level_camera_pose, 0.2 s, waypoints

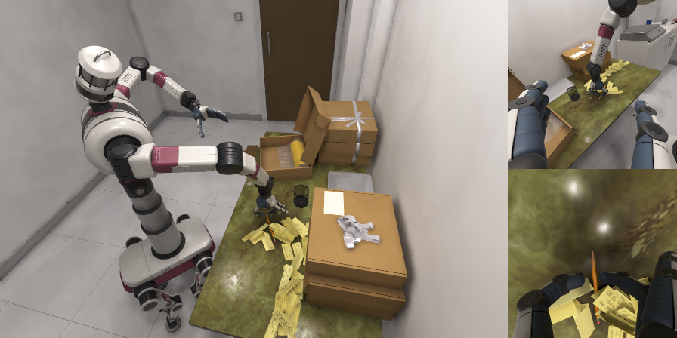R -28 1047 886, -1 100 0, 98 1 21, 19, tips 0 -20 129, 23 99 133, 0 17 130, -23 103 129. L -265 660 1161, 62 34 -71, -78 28 -55, 126, tips 0 76 145, 23 -74 147, 0 -74 147, -23 -74 147. Camera 1078, -6 64 77, 100 9 0
R493762472499600500598501521019t500500500i500500500m500500500r500500500 L434665540562534429422528445126t500500500i500500500m500500500r500500500

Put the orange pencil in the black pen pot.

R493762472499600501598501521019t500501500i500504497m500501500r500499501
